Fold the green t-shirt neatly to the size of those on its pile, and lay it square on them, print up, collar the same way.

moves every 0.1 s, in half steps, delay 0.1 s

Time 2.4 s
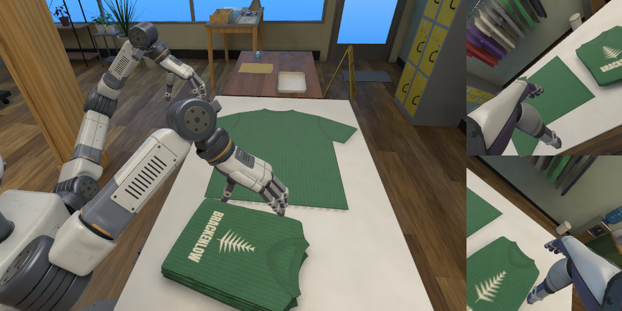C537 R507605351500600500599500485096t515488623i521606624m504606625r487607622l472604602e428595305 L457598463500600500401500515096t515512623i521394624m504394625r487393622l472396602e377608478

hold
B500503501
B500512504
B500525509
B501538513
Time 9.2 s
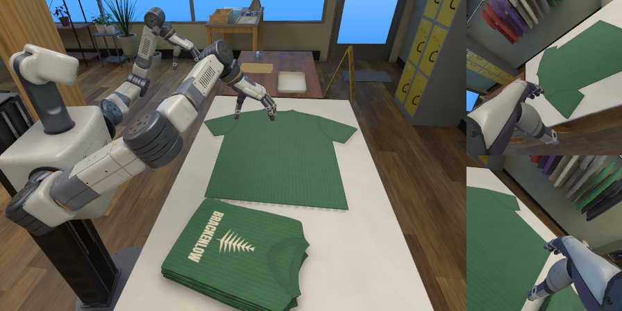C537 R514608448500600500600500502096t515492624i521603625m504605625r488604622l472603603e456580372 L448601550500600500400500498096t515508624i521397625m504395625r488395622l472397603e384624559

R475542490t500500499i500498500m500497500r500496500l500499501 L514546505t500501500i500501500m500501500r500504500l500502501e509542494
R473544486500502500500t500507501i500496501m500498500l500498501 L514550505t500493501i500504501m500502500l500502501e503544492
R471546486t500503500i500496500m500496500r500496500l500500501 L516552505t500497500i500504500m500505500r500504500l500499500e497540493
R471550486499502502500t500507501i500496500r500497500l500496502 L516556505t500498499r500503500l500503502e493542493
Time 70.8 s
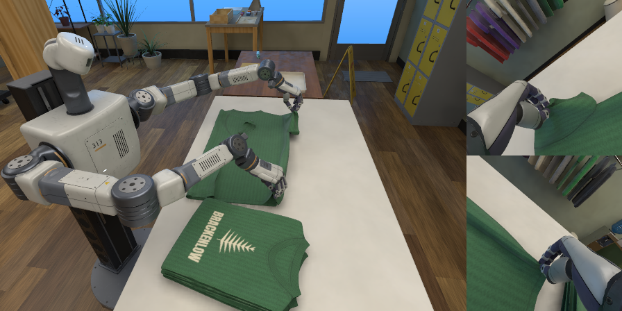C537 R530664419517599497597483485000t513547621i520556625m504557625r488552622l472554609e440615363 L565649535514599499402514511000t516455621i521440625m504444623r488445622l472443609e459627559

R483494503499500492500 L455474507497502493500
R482492504500500490500 L451474509499504492500
R480492503498500489500 L447476508500504493500
R479494502498500489500i500479490 L441478509497504493500
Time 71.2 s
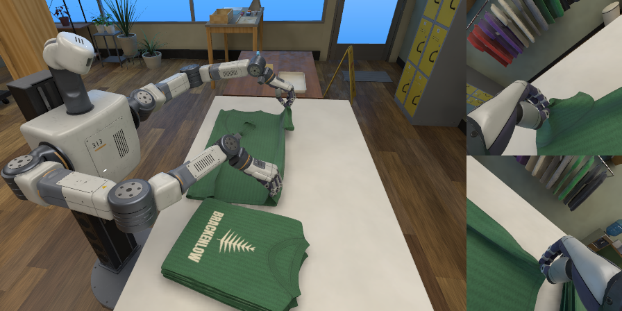C537 R527663419523597497596477485000t513547621i520556625m504557625r488552622l472554609e439616360 L556644536519598498403519513000t516455621i521440625m504444623r488445622l472443609e449619567

R478496504498500489500 L440480508497504493500
R478496504498500489500 L439484510499506492500e425442522
R478498504497500490500t507531481 L440490508499506492500t501489496e427448516
R478500504497500490500i498479490l500499500 L440498511497504490500
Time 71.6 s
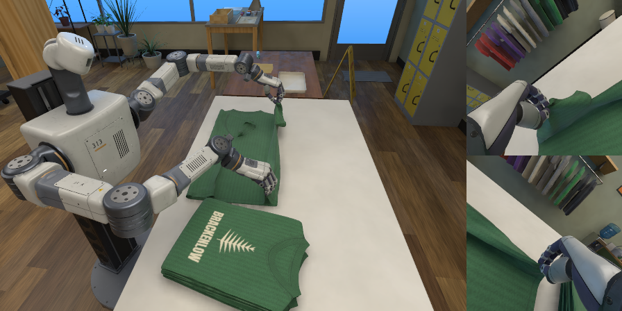C537 R523662420531595495594469486000t514547621i522556625m505557625r488552622l472554609e438616357 L544640538524597497404524516000t516455621i521440625m504444623r488445622l472443609e434605572

R479502505500500490500 L440506511497504490500i499510497
R480504503500500490500 L440514511497504490500m500503500
R482506501498500489500 L440520508498504489500t501489495l500501500
R483508503497500490500 L441526509498504489500i500512496r500501500
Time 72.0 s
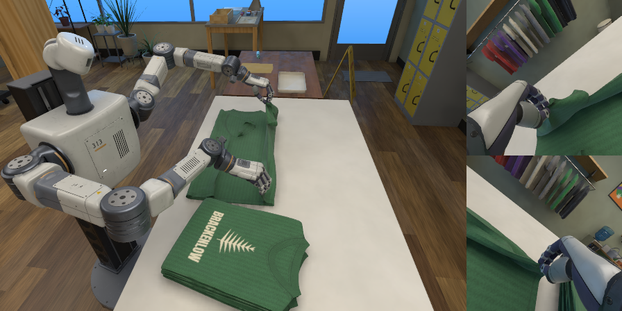C537 R519662420537593495592463486000t514547621i521556625m505557625r488552622l472553609e437617354 L534641539530595495406530518000t516454621i520440625m504444624r488445622l472443609e420596574

R482508504499500492500 L444526509498504489500t501488495m501503499
R482506504499500492500 L449528510497504490500
R483506503499500492500 L453530508497504490500r500501500l500501500
R484508501499500492500 L458532507497504490500
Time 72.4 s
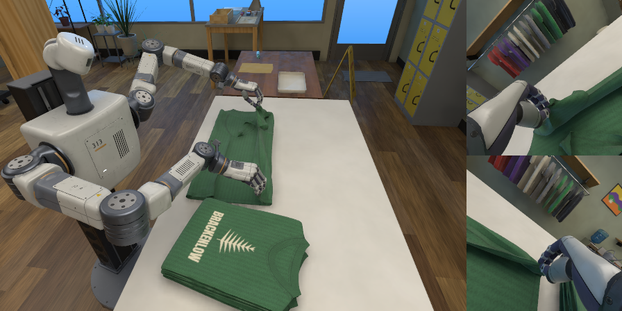C537 R516663421543590494589457486000t514547621i521556625m505557625r488552622l473553609e436618353 L523646541537593493410538519000t516454621i521440625m504444624r488446622l472444609e407592573

R486510502499500492500 L462532505499504492500
R486510502499500492500 L466534505497502493500
R486508502499500492500 L469536505497502493500
R489508502497500493500 L472538504497502493500m500504498
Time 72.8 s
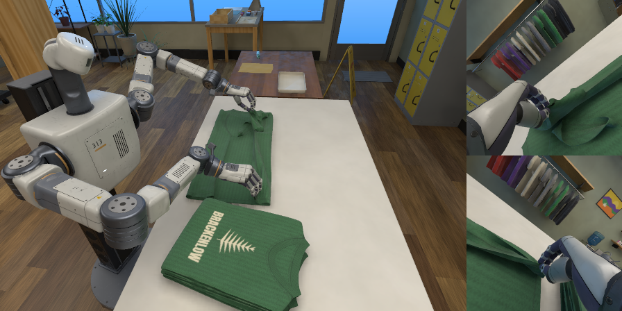C537 R513665421548587493586451487000t514547621i521556625m505557625r488552622l473553609e436620352 L515653542543590490413544521000t516454622i521440625m504444624r488447622l472445609e399595574

R489508502499500494500 L475538504499502494500
R490508503499500494500e502488504 L478536504498502496500
R492508501499500494500e506470509 L480534503498502496500
R492506501e506466512 L483532503500502497500
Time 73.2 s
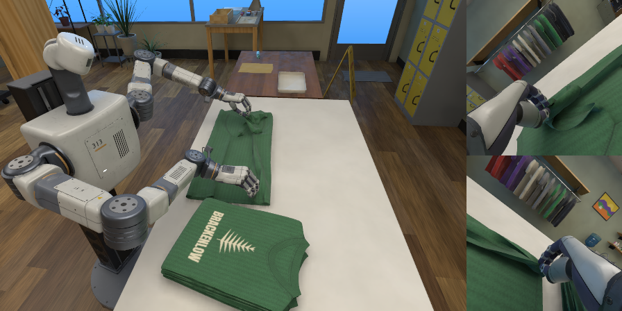C537 R511667422552585492584447487000t514547621i521556625m505557625r488552622l473553609e435621352 L510661543547588488415548521000t516454622i521440625m504444624r488447622l472445609e393604575

R492506501500500497500e505472511 L486528502500502497500
Re503482507 L492518501
hold
hold
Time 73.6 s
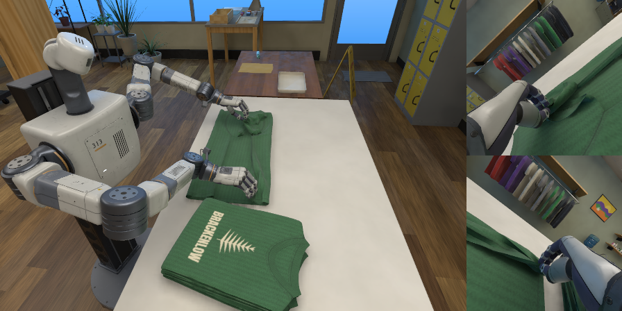C537 R510667422554584492583446487000t514547621i521556625m505557625r488552622l473553609e436615354 L508665543548587488416550522000t516454622i521440625m504444624r488447622l472445609e390609575

L500500500
R500500500
hold
R494502501 L497500500
R489502502500500503500 L492502501502500501500
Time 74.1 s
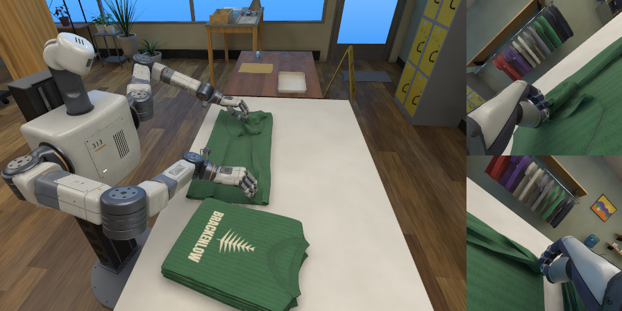C537 R510667422554584492583446487000t514547621i521556625m505557625r488552622l473553609e436615354 L508665543548587488416549522000t516454622i521440625m504444624r488447622l472445609e390608575

R483504503 L489502502502502501500
R482502501501500506500 L486502502500502503500
R480504503501500506500 L486502502501502506500
R480502503501500506500 L486502502
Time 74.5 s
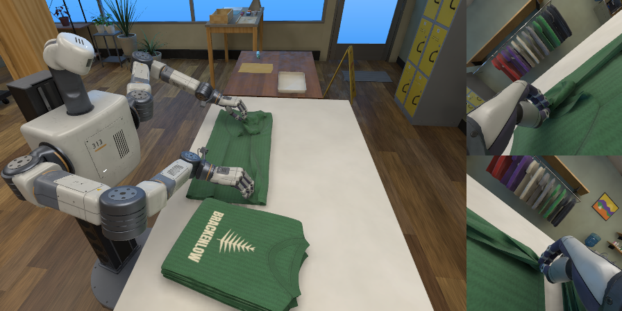C537 R506668422551585492585448487000t514547621i521556625m505557625r488552622l473553609e436615353 L506666544546588488415548523000t516454622i521440625m504444624r488447622l472445609e390605575

R479504502501500506500 L486502502502502504500
R480502503501500506500 L486502502
R483502503501500506500 L486502502500502503500
R486502502499500504500 L489504502499500504500
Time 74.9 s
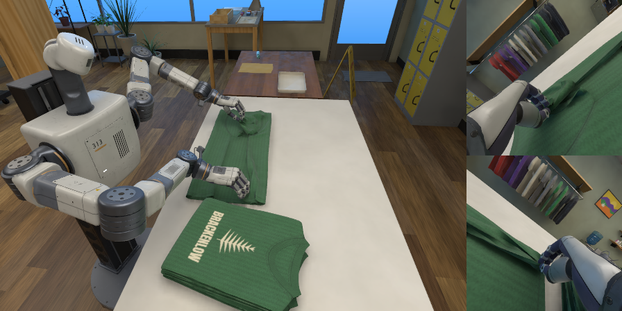C537 R502669423548587493586451487000t514547621i521556625m505557625r488552622l473553609e436614353 L503666544544589488414546524000t516454622i521440625m504444624r488447622l472445609e390599574

R492502501
hold
hold
hold
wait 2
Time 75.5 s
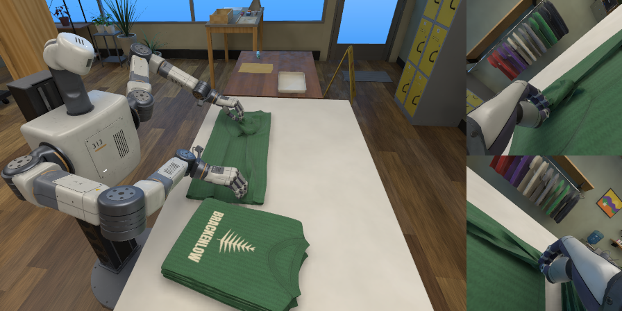C537 R501669423547588492587453487000t514547621i521556625m505557625r488552622l473553609e436614353 L502667544542590488414544524000t516454622i521440625m504444624r488447622l472445609e390596573

hold
R500498500502500501500t505521488i499485493m500492496r500502500l500503500 L500498500502500501500t500494497i499508497m500501499r500497500l500497500
R500498500502500504500t502500499i499498499m500501499r500509500l499509500 Lt499507501i500501499m500495500r500492500l499492501
Rt501487503i499505500m500504500l500507500 L503498500500500503500t499515503i500497500m500493501r500491500l500491500
R503496500501500506500t501477503i498513500m500512500r500511500l500514500 L503498500502500504500t499521503i500490500m500487501r500491500l500489500
R503494500501500506500t502481503i499509501m500507501r500506500l500506500 L503498500502502504500t499513502i500493501m500494501r500494500l501493500
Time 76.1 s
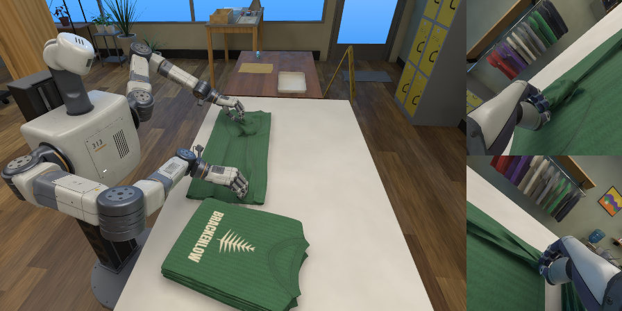C537 R501669423545589493588454487004t515540623i521559625m504560625r488560622l472561610e436614353 L502666544541590489413543524010t515464623i521439625m504439625r488439621l472437609e391595573

R503494500501500508500t500485501i500511501m500510500r500510500l500511500 L503496500501502506500t500511500i500491500m500492500r500490500l501490500
R503496500501500508500t500495500i500504500m500504500l500506500 L503496500501500506500t500505500i500496500m500496500r500493500l501494500
R504496501501500508500t500495500i501506500m500507500r500509500l500508500 L503494500503500507500t500506500i500494500m500493500r500492500l500493500
R504494501503500510500 L503494500503500507500t500504500i500496500
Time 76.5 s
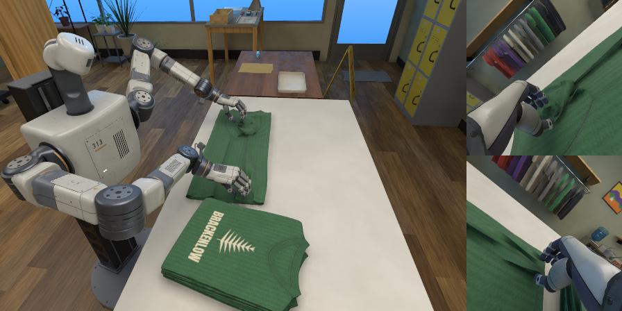C537 R501668423540591494590459486032t515523624i521570625m504570625r488570622l472573610e435612352 L502666544538592490412539525033t515477624i521429625m504429625r488429621l473426609e394589571

R504492501502500511500t500496500i500504500m500504500r500504500l500504500 L504494501501500508500t500504500i500496500m500496500r500496500l500497500
R504494501502500511500i500503500m500502500r500502500l500503500 L506494499501500508500l500498500
R504494501502500514500 L506490499503498510500
R507492500503500517500t500499500m500501500r500501500 L506486499503498510500i500499500m500499500
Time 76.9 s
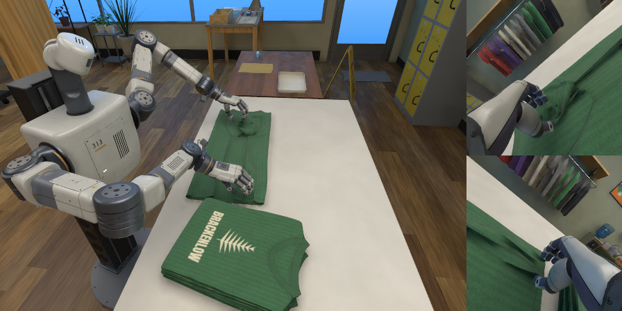C537 R502667424533594495593466486041t515519624i521575625m504575625r488575622l472578610e435611352 L503665544532594491410534526042t515481624i521425625m504425625r487424622l472422609e400581569

R510488503503500520500t500499500 L506480499505496511500
R512486504504500522500 L508478499505494514500
R514486505504500525500 L511476498504494515500
R514488505504500525500 L512478497503494517500t500501500r500499500l500499500
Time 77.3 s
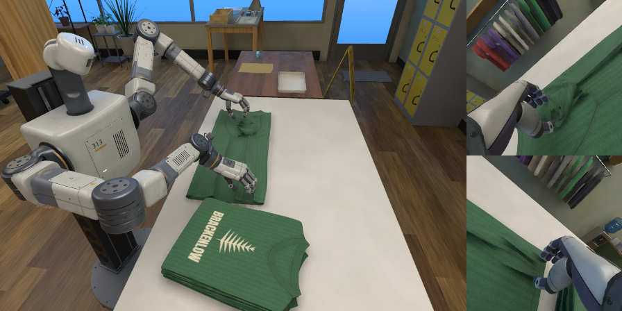C537 R503665424520598497597480485042t515518624i521576625m504576625r488576622l472578610e435608354 L504661544525597494406525524043t515482624i521424625m504424625r487424622l472422609e406570562

R513490507505500524500 L514478495503494517500
R513494507504500522500 L515482493504494518500
R513496507504500522500 L516484495505494516500e562450424
R514500505504500522500 L519488494503492517500e549468442
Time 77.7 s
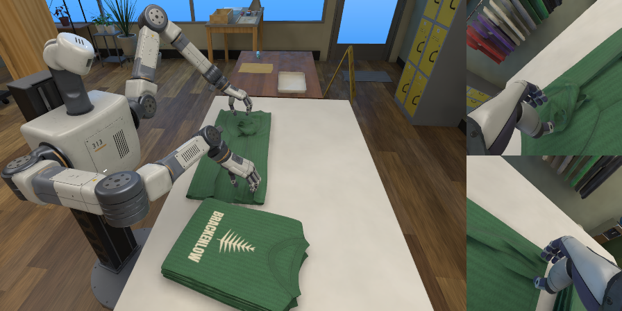C537 R505663426503600500599497485042t515518624i521576625m504576625r488576622l472578610e437607357 L506657544513599498403513520043t515482624i521424625m504424625r487423621l472421609e421554546

R513500507504500522500 L521490495503492517500e533484465
R511500505502500521500 L524490495503492517500e524494480
R511502505503500520500 L525490493503490517500e521500488
R512502504503500520500 L527490493503488517500e523500489
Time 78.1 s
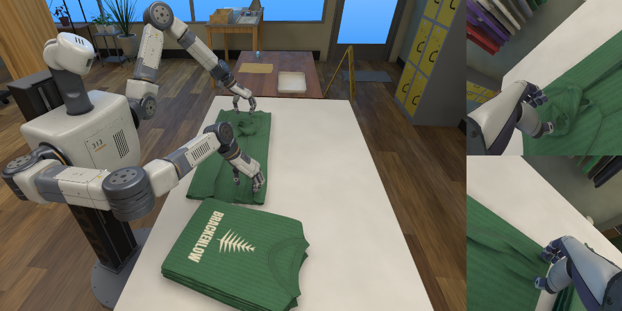C537 R507663427488599502598512485042t515518624i521576625m504576625r488576622l472578610e439608361 L510655542502600500401501516043t515482624i521424625m504424625r487423621l472421609e429550538

R512504504503500520500 L527492493501490518500e527502490
R512504504504500518500 L527494493501490518500e530504490
R508504506504500515500 L524498495500490517500e532504486
R505504504501500513500 L522500494501490516500e534504480
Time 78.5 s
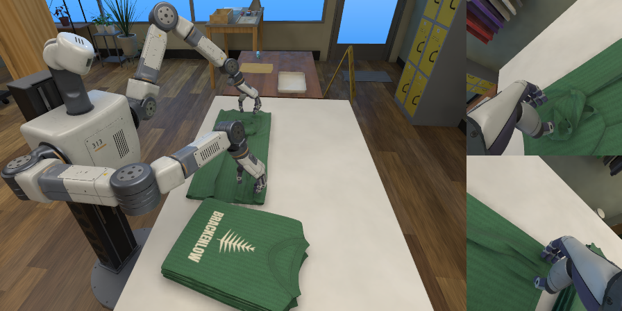C537 R509664428475597505596525485042t515518624i521576625m504576625r488576622l472578610e441609366 L515653541489599501401489509043t515482624i521424625m504424625r487423621l472421609e434550535

R503506502502500511500 L520500492501492516500e535504479
R504508501502500511500 L520500492502492514500e535504479
R504510501501500508500 L520500492502492514500e533506482
R503512502501500508500 L517500493501492513500e532508484
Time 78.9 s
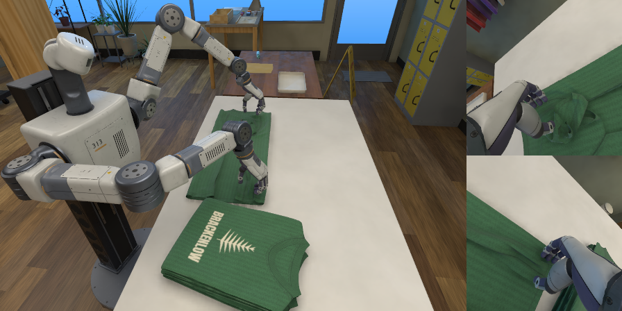C537 R509665428467594506593533486042t515518624i521576625m504576625r488576622l472578610e442611370 L518653540479598501402479503043t515482624i521424625m504424625r487423621l472421609e441551531

R503514502500500507500 L517500493499494514500e531510485
R502514501501500506500 L516500492499494512500e528510486
R502510501 L512502494499496509500e520506490
Le511502495
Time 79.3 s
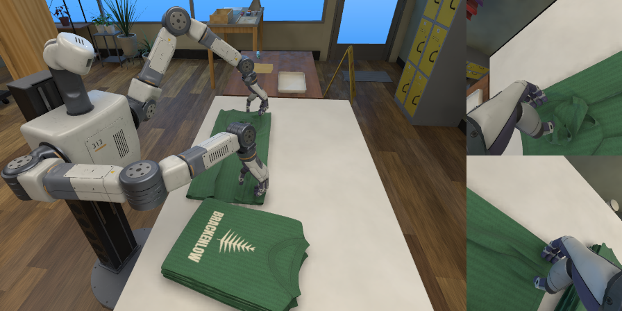C537 R510667429463593506592537486042t515518624i521576625m504576625r488576622l472578610e443613373 L521653538471596500404471499043t515482624i521424625m504424625r487423621l472421609e447552528

R500500500
hold
L500500500
hold
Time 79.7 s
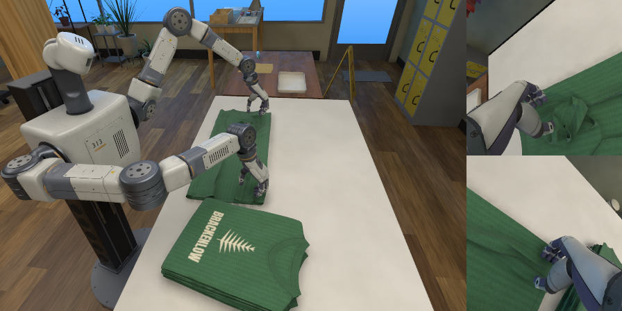C537 R510668429463593506592537486042t515518624i521576625m504576625r488576622l472578610e443613373 L522653538469595499405469498043t515482624i521424625m504424625r487423621l472421609e448553528

hold
R493500500 L501500498501510498500
R486500502 L505502496500524493500t500501500i500499500m500499500l500499500
R480500503 L506504495500532490500
